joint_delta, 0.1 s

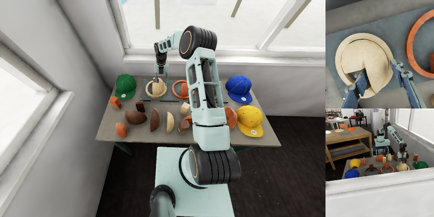R joints -5 59 20 68 -20 57 27, 633 170 97, -1 0 -100, 1 -100 0, 56. Torso joints 409. Base. Camera -10 138 730, 53 2 -85, 4 -100 0

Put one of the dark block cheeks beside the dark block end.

R502457507504511538492500 B500500500
